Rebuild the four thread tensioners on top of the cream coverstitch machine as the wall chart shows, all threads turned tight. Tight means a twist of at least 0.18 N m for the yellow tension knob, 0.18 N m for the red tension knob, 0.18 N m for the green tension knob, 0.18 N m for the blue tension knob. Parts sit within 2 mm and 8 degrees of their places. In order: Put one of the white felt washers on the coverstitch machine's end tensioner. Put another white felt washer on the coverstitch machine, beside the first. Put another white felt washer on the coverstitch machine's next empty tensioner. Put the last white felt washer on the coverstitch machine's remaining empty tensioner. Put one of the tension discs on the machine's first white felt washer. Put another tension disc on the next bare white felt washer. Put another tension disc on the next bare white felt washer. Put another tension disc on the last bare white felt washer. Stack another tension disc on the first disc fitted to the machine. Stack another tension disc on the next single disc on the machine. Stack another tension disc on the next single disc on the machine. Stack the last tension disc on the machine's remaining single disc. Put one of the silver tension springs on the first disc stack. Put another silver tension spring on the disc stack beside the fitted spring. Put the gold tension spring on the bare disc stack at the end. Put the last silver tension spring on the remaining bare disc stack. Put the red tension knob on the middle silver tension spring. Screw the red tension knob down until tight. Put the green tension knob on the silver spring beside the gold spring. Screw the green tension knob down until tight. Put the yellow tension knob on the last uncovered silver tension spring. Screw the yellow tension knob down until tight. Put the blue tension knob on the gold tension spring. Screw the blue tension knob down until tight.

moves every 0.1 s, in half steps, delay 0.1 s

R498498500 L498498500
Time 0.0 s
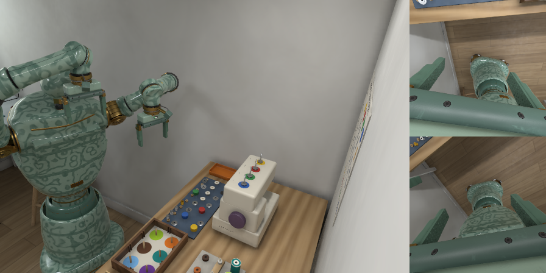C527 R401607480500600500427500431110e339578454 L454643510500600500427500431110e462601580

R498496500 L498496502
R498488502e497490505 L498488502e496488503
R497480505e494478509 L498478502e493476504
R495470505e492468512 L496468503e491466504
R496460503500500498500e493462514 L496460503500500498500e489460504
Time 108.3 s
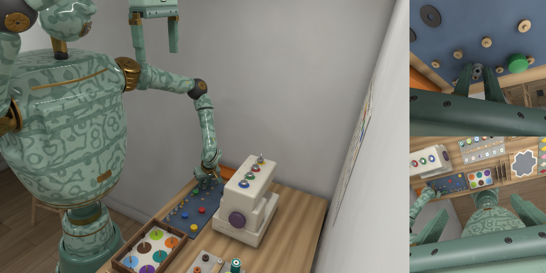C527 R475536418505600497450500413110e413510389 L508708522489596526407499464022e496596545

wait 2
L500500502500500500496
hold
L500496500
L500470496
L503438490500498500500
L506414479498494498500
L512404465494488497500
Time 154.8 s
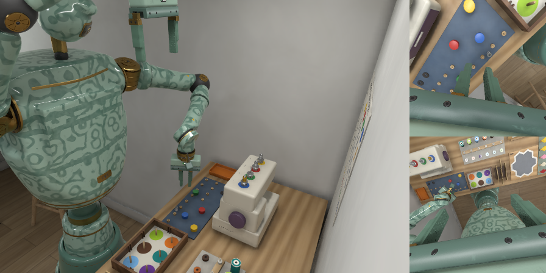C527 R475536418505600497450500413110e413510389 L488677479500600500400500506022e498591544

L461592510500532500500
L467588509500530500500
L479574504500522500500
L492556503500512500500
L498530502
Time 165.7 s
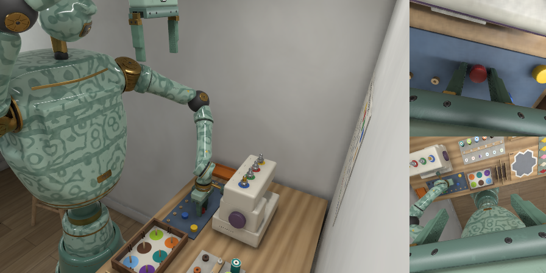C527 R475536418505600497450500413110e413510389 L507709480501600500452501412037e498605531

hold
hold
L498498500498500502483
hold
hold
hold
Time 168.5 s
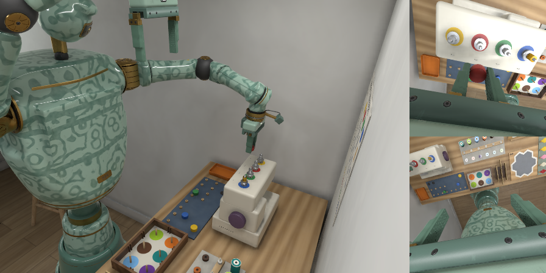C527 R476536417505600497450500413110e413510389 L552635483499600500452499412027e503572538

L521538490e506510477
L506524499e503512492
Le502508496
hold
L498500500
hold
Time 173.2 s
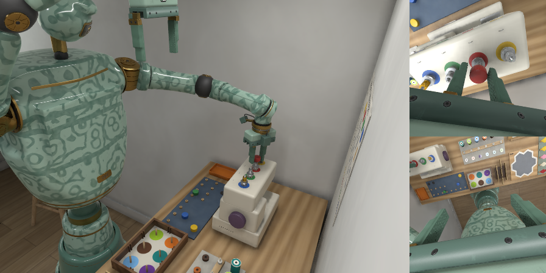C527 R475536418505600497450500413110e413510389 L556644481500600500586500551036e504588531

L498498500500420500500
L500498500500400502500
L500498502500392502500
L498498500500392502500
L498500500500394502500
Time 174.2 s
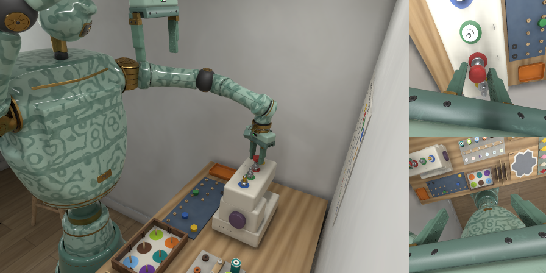C527 R476536418505600497450500413110e413510389 L556644481500600500435500576036e504582531

L498498502500392500500
L498498500500392500500
L498500500500392502500
L500498500500392502500
L500500500500392502500e502480496
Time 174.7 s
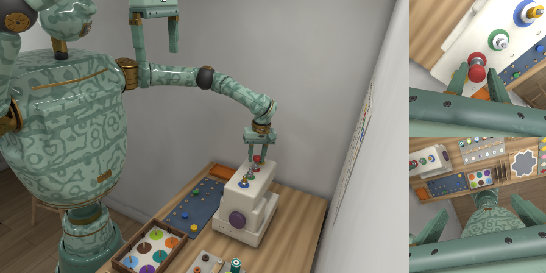C527 R475536418505600497450500413110e413510389 L556644481500600500401500487036e505580531

L500500500500392500500
L500498500500392500500
L498498500500392502500
L498498500498394502500
L498500502500392500500
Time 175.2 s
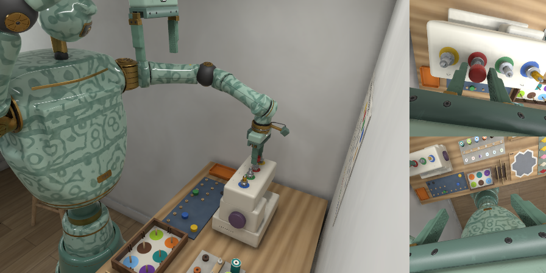C527 R476536418505600497450500413110e413510389 L556644481500600500465500406036e505575530

L500498502500392500500
L500498500500392500500
L498500500500394502500
L498498500498392502500e500482498
L500498500498392500500
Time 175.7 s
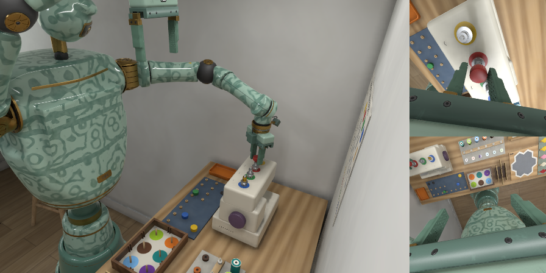C527 R476536418505600497450500413110e413510389 L556644481500600500550500414036e505573530

L500498500500392500500
L498500500500392502500
L498500500500416500500
L500498502500458500500
hold
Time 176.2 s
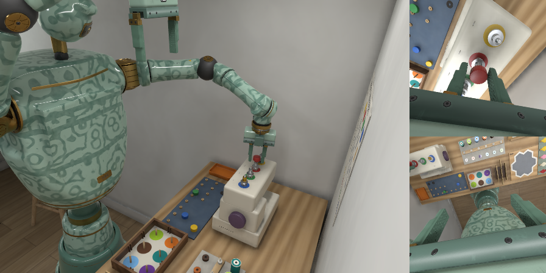C527 R476536418505600497450500413110e413510389 L556645481500600500599500483036e505569529

hold
L498500500
L498500500500500500481
hold
hold
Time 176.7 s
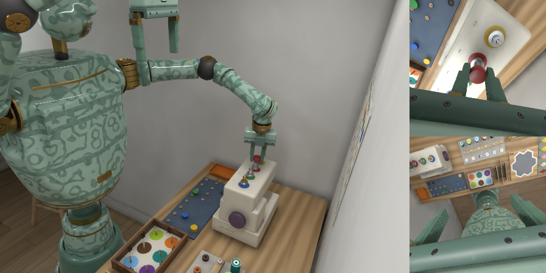C527 R476536417505600497450500413110e413510389 L556644481500600500599500484026e505569529

hold
L496498500500524500500
L496498500500568500500
L496498500500600500500e500508502
L496498500500610498500
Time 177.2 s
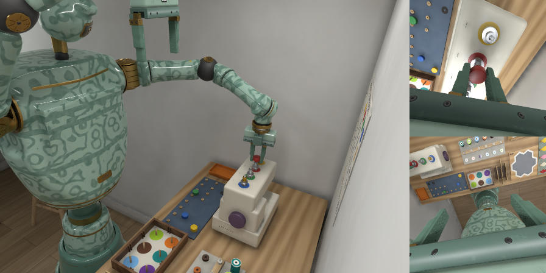C527 R476536418505600497450500413110e413510389 L556644481500600500589500455026e505570529

L496498500500612498500
L496498500500612498500
L494498499500612498500
L494498499500612498500
L494498499500610498500
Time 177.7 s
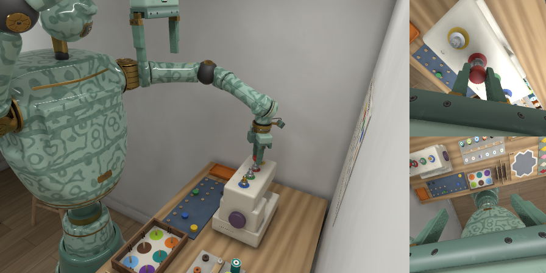C527 R476536417505600497450500413110e413510389 L556644481500600500510500400026e505574530

L494498501500610500500e500508502
L494498501500612500500
L494498501500612498500
L496498502500612498500
L496498502500612498500
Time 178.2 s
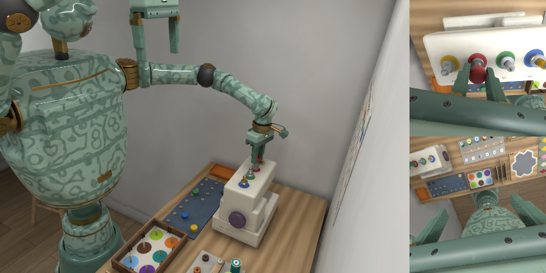C527 R476536417505600497450500413110e413510389 L556645481500600499422500438026e505577531

L496498502502612498500
L496498504502612498500
L496498504500612498500e497506506
L498498504500612496500
L498498502500612496500
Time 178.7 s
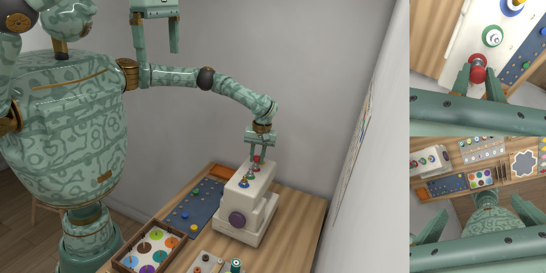C527 R476536417505600497450500413110e413510389 L556645481499600500406499533026e505580531

L498498502500610496500
L498498502498610496500
L498498502498612496500
L500498502498610496500
L500498500498610498500e498508502
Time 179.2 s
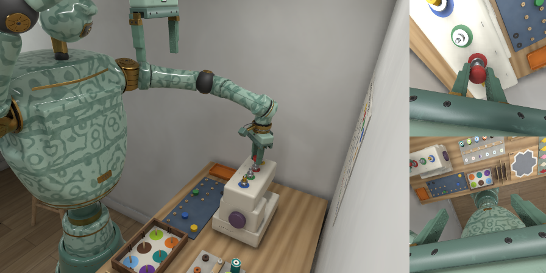C527 R476536417505600497450500413110e413510390 L556645481500600501487499599026e504584531

L500498500498612498500
L500498500498610498500
L498498500498610498500
L498498500498610498500
L498496498498586500500
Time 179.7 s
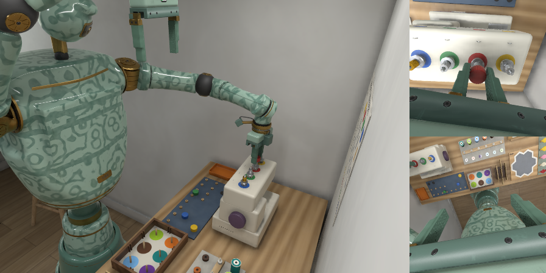C527 R476536418505600497450500413110e413510389 L556645481500600500570499571026e504587531

L498496498500542500500
hold
hold
L498496498500500500510
L498496498500500500509
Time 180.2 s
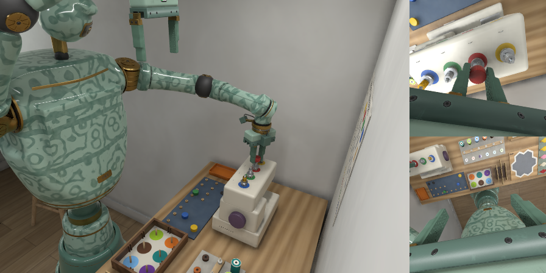C527 R476536418505600497450500413110e413510389 L556645481500600500588500548029e504588531

hold
hold
L500500502500492500500
L498500502500456500500e502490504
L498500500500414500500
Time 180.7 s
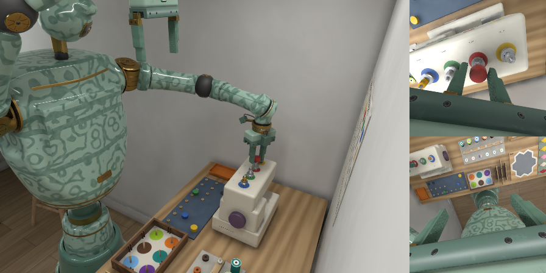C527 R476536418505600497450500413110e413510389 L556644481500600500585500553035e504588531

L500498500500394500500
L500498500498390502500
L500498502498390502500
L498500502500392502500
L498498500500390502500
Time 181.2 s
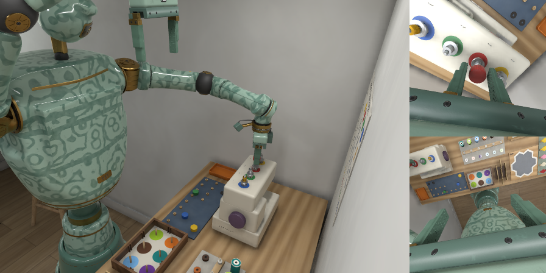C527 R476536418505600497450500413110e413510390 L556644481500600500505500600035e504585531

L498498500500390500500e504482498
L500500500500390500500
L500498500500390502500
L498500500500392502500
L498498500500392502500
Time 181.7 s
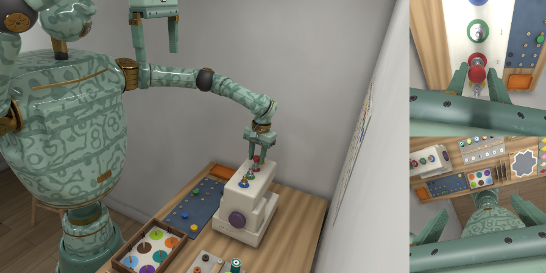C527 R476536418505600497450500413110e413510389 L556644481500600500418500558035e504582531

L498498500500390502500
L500498500500390502500
L500498500500392500500e502482498
L498500500500390500500
L498498502500390502500
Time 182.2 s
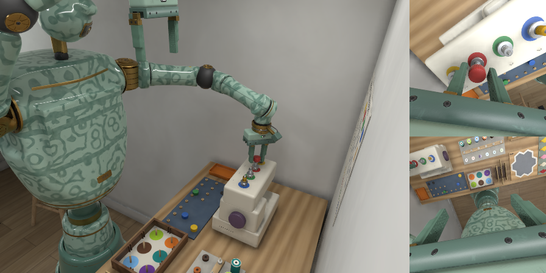C527 R476536418505600497450500413110e413510389 L556644481501600500407501463035e505579531

L500498502500390502500
L500498500500390502500
L498498498500392500500
L498500500500390500500
L500500502500390500500e500482498
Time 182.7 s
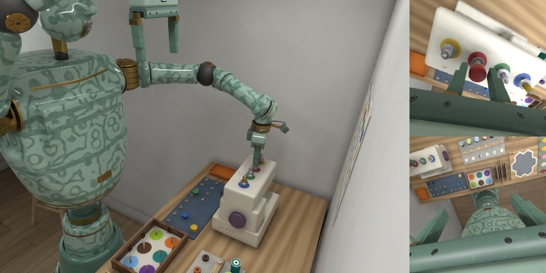C527 R476536418505600497450500413110e413510389 L556644481500600500482500402035e505575530

L500498502498390500500
L500498500498390502500
L498500500500392502500
L498498500500392500500
L498498500500390500500
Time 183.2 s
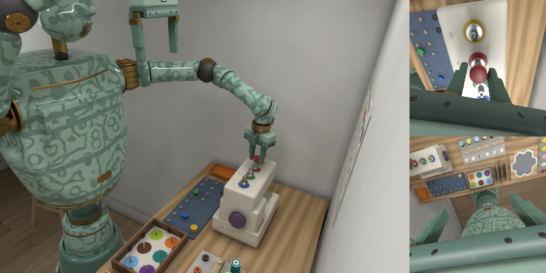C527 R476536418505600497450500413110e413510390 L556644481500600500573500432035e505572530

L500498500500396500500
L500500500500436500500e501488494
L500498500500476500500
L498498500
L498500502
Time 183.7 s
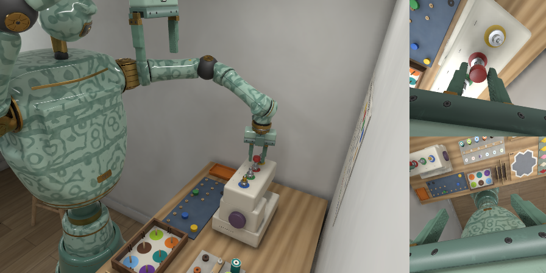C527 R476536417505600497450500413110e413510389 L556644481500600500599500484035e505569529

hold
hold
L498500500500500500482
hold
hold
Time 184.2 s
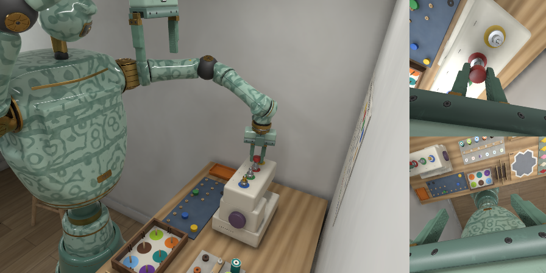C527 R476536417505600497450500413110e413510389 L556644481500600500599500484027e505569529

hold
L496498500500524500500
L496498500500566500500
L496498500500598500500
L496498500500610500500
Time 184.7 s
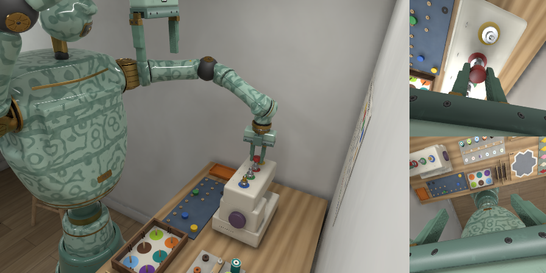C527 R476536418505600497450500413110e413510389 L556644481500600500590500456026e505570529

L496498500500612500500
L496498500500612500500e500510502
L496498500500612498500
L496498500500610498500
L496498502500612498500
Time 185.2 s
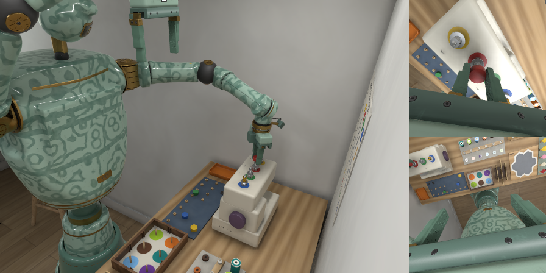C527 R476536417505600497450500413110e413510389 L556644481500600500511500401026e505573530

L496498502500612500500
L496498502500612500500
L496498502500612498500e500508502
L496498502500612498500
L496498502500612498500
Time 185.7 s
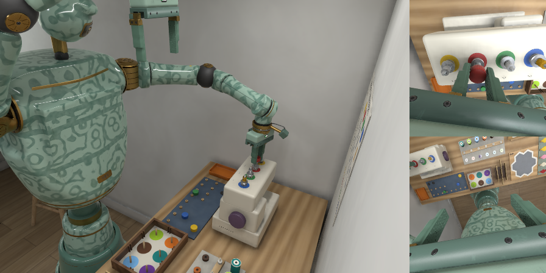C527 R476536417505600497450500413110e413510389 L556645481500600499422500438026e505577531

L496498502502612498500
L496498502500610498500
L496498502500612496500
L498498502500612496500
L498498502500612496500e500508502
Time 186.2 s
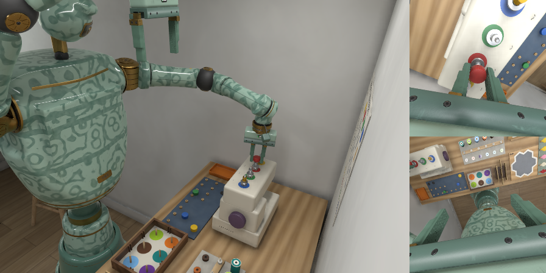C527 R476536417505600497450500413110e413510389 L556645481499600500406500533026e505581531

L498498502500610496500
L498498502500612496500
L498498502498612498500
L498498500498612498500
L498498500498612498500
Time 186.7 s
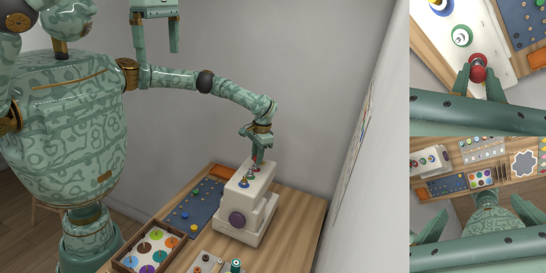C527 R476536417505600497450500413110e413510389 L556645481500600501477499597026e504584531

L498498500498610498500e498506504
L498496500498610498500
L498496500500610498500
L498496500500608498500
L498496500500586498500
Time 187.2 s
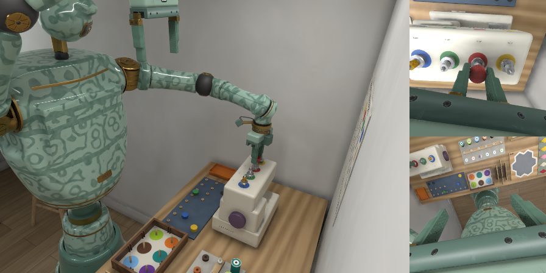C527 R476536418505600497450500413110e413510389 L556645481500600500570500572026e504586531

L498496500500544500500
L498496500500512500500
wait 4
L496494498
hold
hold
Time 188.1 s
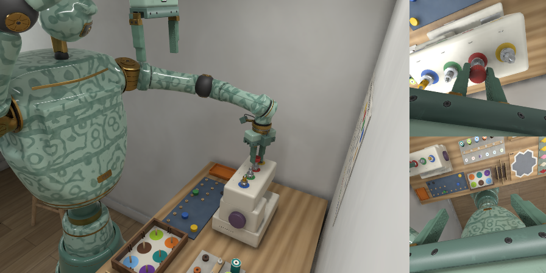C527 R476536418505600497450500413110e413510389 L556645481500600500588500548026e504588531

hold
L496494498500500500510
L496494498500500500509
hold
hold
L500500502500492500500
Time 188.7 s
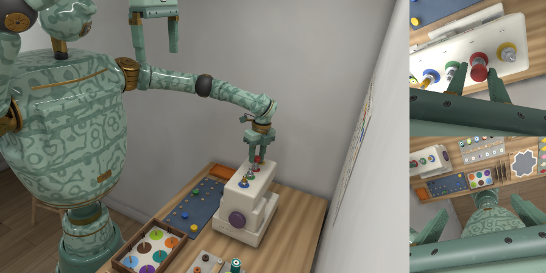C527 R475536417505600497450500413110e413510389 L555644481500600500588500548035e504588531

L500500502500456500500
L498498500500416500500
L498498500500394500500
L500498500500390500500e504482500
L500498500500390502500
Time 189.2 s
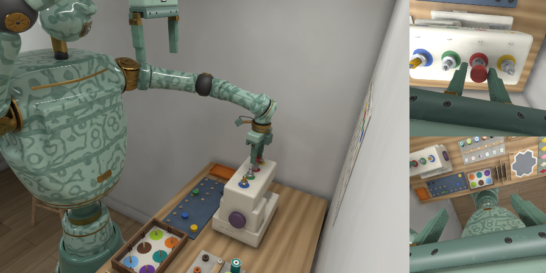C527 R475536418505600497450500413110e413510389 L555644481500600500553500585035e504586531

L500498502498390502500
L498500500500390500500
L498500500500390500500
L498498498500390502500
L500498502500392502500
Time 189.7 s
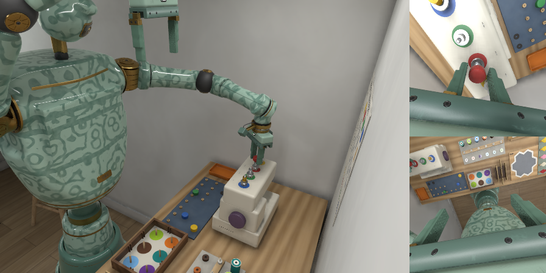C527 R476536418505600497450500413110e413510389 L555644481501600500456500590035e504583531

L500498500500392502500
L498498500500390500500e502482500
L498498500500390500500
L500498500500390502500
L500500500500390502500
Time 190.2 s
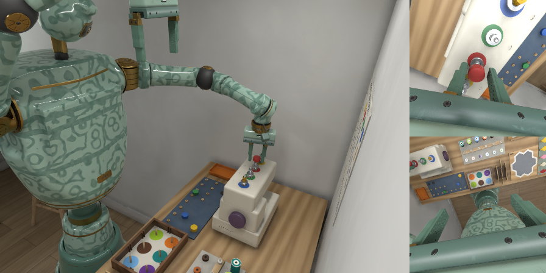C527 R476536418505600497450500413110e413510389 L555644481501600500401501512035e505579531

L498500500500392500500
L498498502500392500500
L500498502498390502500
L500498500498390502500e502482496
L498500500500392502500
